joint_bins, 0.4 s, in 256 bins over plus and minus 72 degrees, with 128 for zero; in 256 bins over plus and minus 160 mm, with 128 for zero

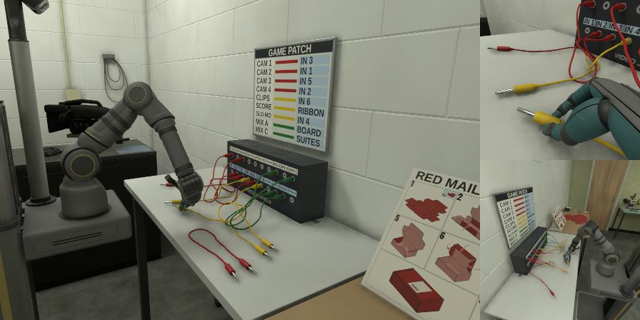R joints 0 40 -39 122 78 79 -103, 371 -35 19, -28 57 -77, 90 44 0, 2, tips 14 29 105, 13 50 105, 5 37 54. Torso joints 534. Base. Camera -21 -1065 459, 50 83 -24, 86 -51 1

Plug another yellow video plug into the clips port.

110 100 114 129 121 106 174 0 128 121 131 127 135 132 128 129 127 128 128 128 128
